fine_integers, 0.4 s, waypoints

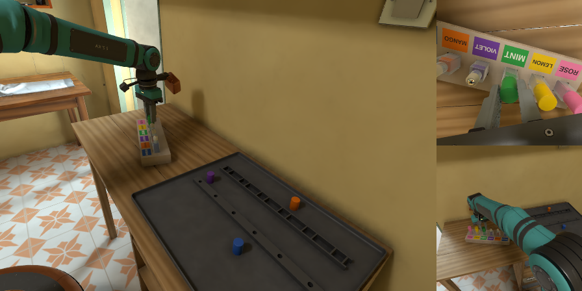R 708 200 870, -1 0 -100, -7 100 0, 23. Camera 289 -605 1278, 60 61 -51, 73 -68 5
70756,20011,87013,1054,-31331,25,2303

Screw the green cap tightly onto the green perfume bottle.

70811,19994,87048,-14546,-27813,3,1820
